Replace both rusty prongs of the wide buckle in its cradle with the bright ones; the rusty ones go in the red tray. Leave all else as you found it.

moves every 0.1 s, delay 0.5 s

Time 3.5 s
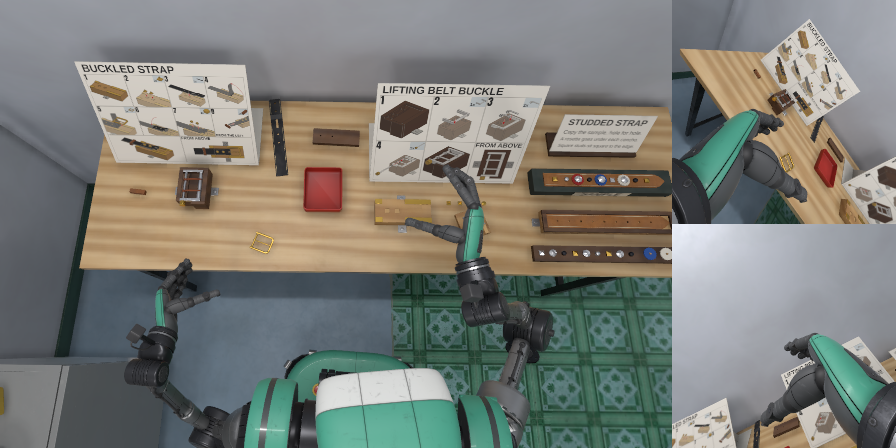C574 R545682314430523568557461572096t515488623i521606624m504606625r487607622l472604602e614751258 L424738287571529564571469436096t515512623i521394624m504394625r487393622l472396602e425790199

hold
Lm500502500
Li498500500m500519499r500511501l500502501
Li496500500m500544485r500542494l502524507
Li495500500m502554462r502563467l506554496
Lm502539457r503549448l507560468
Li498500500m502516470r502521458l505537455
Ll501510466
Lm500501494
Lm500500496r500500498l500498495
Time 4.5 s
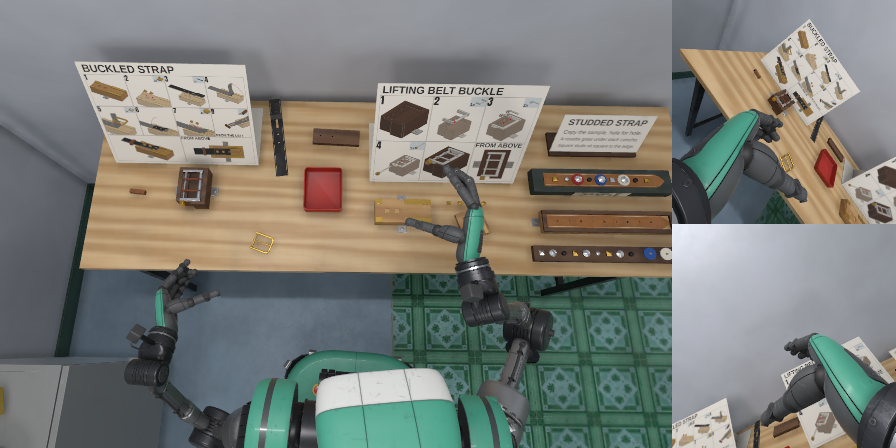C574 R546682314430523568557461572096t515488623i521606624m504606625r487607622l472604602e614751258 L424738287571529564571469436075t515512623i517395624m505448598r489451601l476440605e425790199

Rt507504501i500503499m500501500 Lr500500498l500499497
Rt537527501i501509496m500509499r500504499 Lr500500498l501500498
Rt557557487i503525486m500522495r499513495l497504497 Lr500500498
Rt549581466i505530479m500538483r497528485l494509493
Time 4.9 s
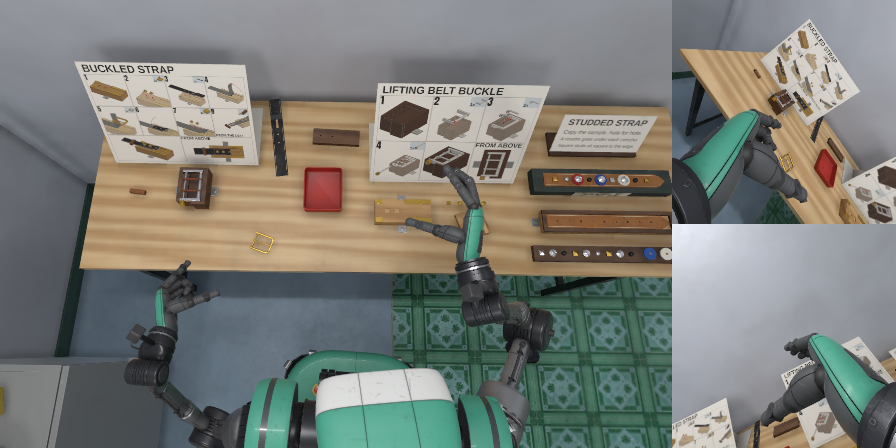C574 R546682314430523568557461572096t515488623i521606624m504606625r487607622l472604602e614751258 L424738287571529564571469436072t515512623i515395624m506456577r490461570l478462563e425790199

Rt508585454i504527478m500534480r496530480l490516486
Rt484559465i503515485m501521484l491516485 Lr500499499
Ri501505495m501508492r498509492l495507493
Rt489509495i499500500m500501499l498502497
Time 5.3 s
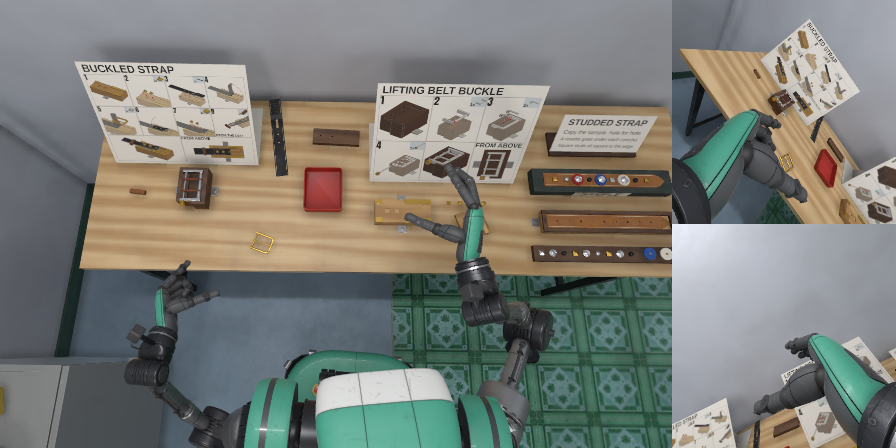C574 R546682314430523568557461572088t554514623i522616620m504618624r487612620l471605602e614751258 L424738287571529564571469436072t515512623i515394624m506456575r490461568l479461560e425790199

Rt495494506i493476518m499479514r500489509l499498501
Rt493479512i491442526m499426519r502449521l502477512
Rt484465511i493422518m501400484r505410499l510438506
Rt472457500i497439505m503423455r506417459l515426475
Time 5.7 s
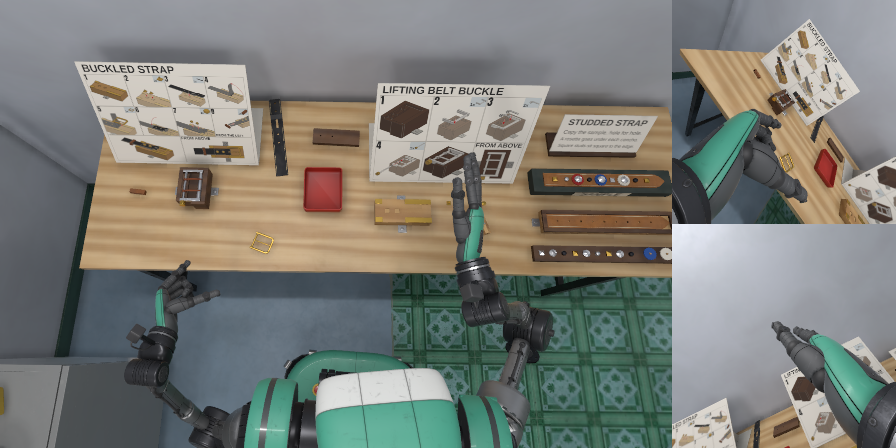C574 R546682314430523568557461572031t563599577i526639602m505652604r483642600l462620590e614751258 L424738287571529564571469436072t515512623i515394624m506456575r490460567l479461560e425790199

Rt473465493i500467497m502468456r506455447l511452456
Rt482478494i501490498l507486465
Ri501497499m500499494l503499486
Rt497498498m500500498l501500496
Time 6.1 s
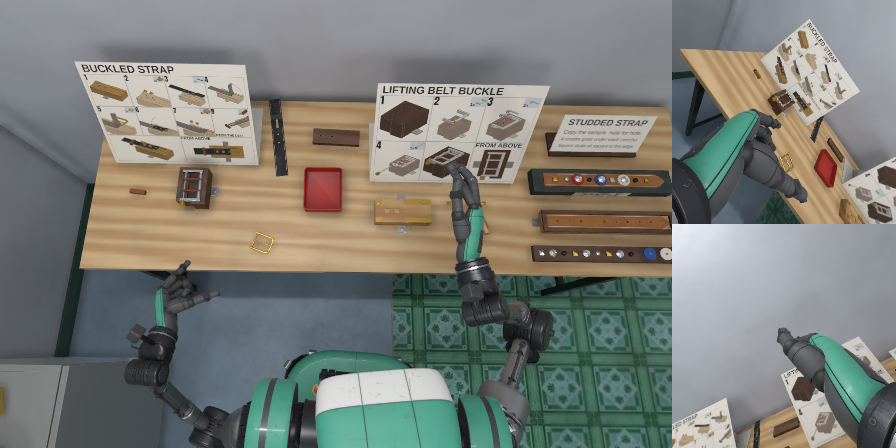C574 R546682314430523568557461572000t546575588i516570629m505558607r486565612l469569604e614751258 L424738287571529564571469436072t515512623i515394624m506456575r490460566l479461560e425790199

Rt497498498i500496499 B500503501
B502512503
B503524505
B505536508
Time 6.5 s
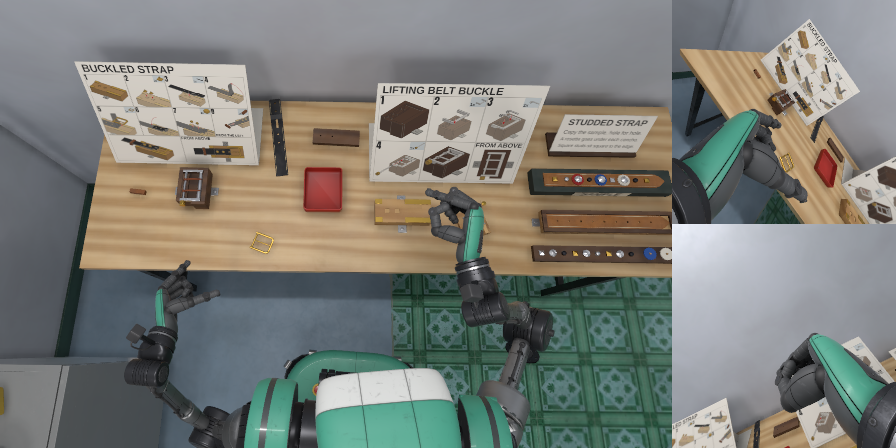C574 R546682314430523568557461572000t524546582i517552626m506543575r490541567l477539561e614751258 L424738287571529564571469436072t515512623i515394624m506456575r490460567l479461560e425790199

B506546511
B507555513
B508560514
B508564514
